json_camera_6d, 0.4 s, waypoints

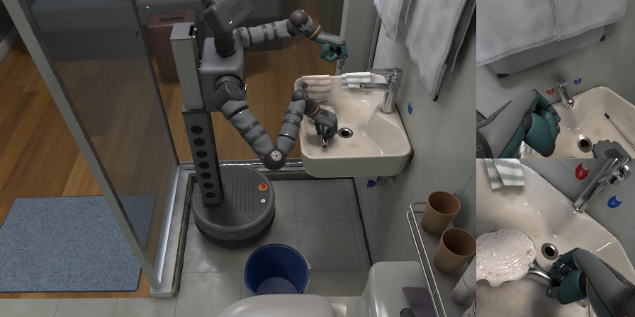R 344 -106 1611, 8 65 76, 100 0 -10, 19, tips 14 26 126, 24 60 123, 4 59 127, -11 59 121, -20 40 96. L 364 -338 1479, 26 87 41, -96 20 19, 0, tips 21 -44 81, 17 -53 123, 6 -43 75, -10 -40 66, -22 -39 59. Camera 1903, -8 -68 -73
{"right": {"position": [0.344, -0.106, 1.611], "rotation": [0.059, -0.763, 0.644, 0.995, -0.005, -0.097], "gripper": 0.019, "thumb": [0.014, 0.026, 0.126], "index": [0.024, 0.060, 0.123], "middle": [0.004, 0.059, 0.127], "ring": [-0.011, 0.059, 0.121], "little": [-0.020, 0.040, 0.096]}, "left": {"position": [0.364, -0.338, 1.479], "rotation": [-0.087, 0.449, -0.890, -0.961, 0.197, 0.193], "gripper": 0.000, "thumb": [0.021, -0.044, 0.081], "index": [0.017, -0.053, 0.123], "middle": [0.006, -0.043, 0.075], "ring": [-0.010, -0.040, 0.066], "little": [-0.022, -0.039, 0.059]}}

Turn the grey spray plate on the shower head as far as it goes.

{"right": {"position": [0.358, -0.135, 1.561], "rotation": [-0.039, -0.807, 0.590, 0.999, -0.039, 0.013], "gripper": 0.003, "thumb": [0.009, 0.069, 0.108], "index": [0.022, 0.047, 0.118], "middle": [0.004, 0.054, 0.126], "ring": [-0.010, 0.042, 0.114], "little": [-0.020, 0.040, 0.096]}, "left": {"position": [0.364, -0.338, 1.479], "rotation": [-0.087, 0.449, -0.889, -0.961, 0.197, 0.193], "gripper": 0.000, "thumb": [0.022, -0.044, 0.081], "index": [0.013, -0.052, 0.122], "middle": [0.006, -0.043, 0.075], "ring": [-0.010, -0.040, 0.067], "little": [-0.022, -0.039, 0.059]}}
